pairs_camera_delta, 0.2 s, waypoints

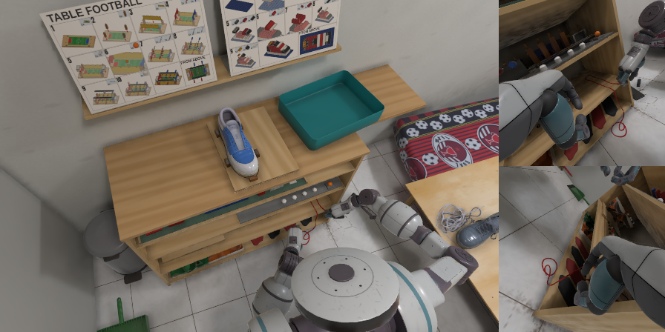R 453 261 1715, -15 28 95, -95 22 -22, 6, tips 24 40 133, 27 77 135, 9 54 93. L 226 354 1493, 18 31 93, -1 95 -32, 4, tips 24 -41 133, 27 -76 135, 9 -54 93. Base. Camera 1826, 0 -54 -84

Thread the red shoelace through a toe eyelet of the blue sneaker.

R: position x=-13 y=-4 z=+5 grip=+1 thumb thumb_x=+0 thumb_y=-1 thumb_z=+0 index index_x=+0 index_y=+0 index_z=+0 middle middle_x=+0 middle_y=+0 middle_z=+0 | L: position x=+0 y=+0 z=+0 grip=+1 thumb thumb_x=+0 thumb_y=+0 thumb_z=+0 index index_x=+0 index_y=+0 index_z=+0 middle middle_x=+0 middle_y=+0 middle_z=+0 | base forward=+0 left=+0 turn_left=+0.0
